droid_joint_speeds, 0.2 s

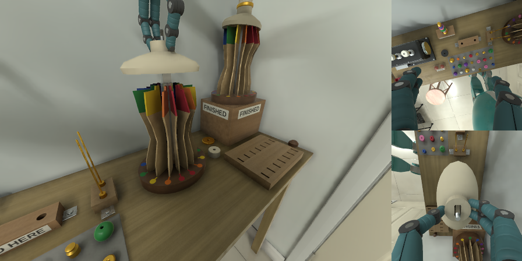R joints 113 43 -77 78 -74 96 -142, 512 -69 1092, 0 -1 -100, 93 36 0, 39, tips 0 -28 145, 12 29 146, -12 28 146. L joints 94 97 -54 121 -64 102 -39, 340 322 1126, 1 0 -100, 0 -100 0, 126, tips 0 75 145, 12 -74 147, -12 -74 147. Torso joints 473. Base. Head -19 27. Camera 195 -30 1054, 84 -29 -45, -32 -95 0

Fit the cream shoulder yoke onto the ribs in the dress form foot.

[-0.04, 0.00, -0.01, 0.02, -0.02, -0.04, 0.00, 0.81, 0.000, 0.000, 0.000, 0.000, 0.000, 0.000, 0.000, 0.000, 0.000, 0.00, 0.00, 0.00, 0.00, 0.00, 0.00, 0.00, 0.00, 0.000, 0.000, 0.000, 0.000, 0.000, 0.000, 0.000, 0.000, 0.000, 0.000, 0.000, 0.000, 0.00, 0.00, 0.00]
